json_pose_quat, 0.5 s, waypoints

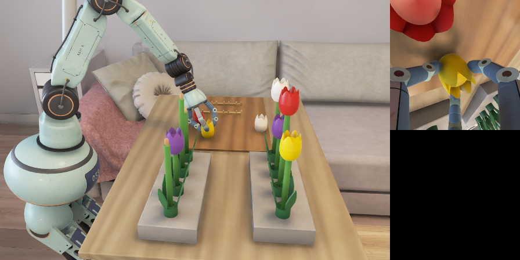R 465 105 54, 43 -23 -87, 78 -38 49, 42, tips 0 -30 145, 26 14 145, -24 14 145. Base. Camera 533 -1145 665, -8 89 -45, 100 8 -1
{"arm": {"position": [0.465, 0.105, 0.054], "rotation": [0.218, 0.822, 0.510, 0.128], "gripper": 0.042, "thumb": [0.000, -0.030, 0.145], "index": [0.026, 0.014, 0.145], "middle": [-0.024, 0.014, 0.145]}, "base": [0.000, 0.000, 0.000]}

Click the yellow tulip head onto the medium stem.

{"arm": {"position": [0.464, 0.098, 0.127], "rotation": [0.218, 0.822, 0.509, 0.128], "gripper": 0.027, "thumb": [0.000, 0.001, 0.129], "index": [-0.013, -0.007, 0.118], "middle": [0.014, -0.008, 0.119]}}
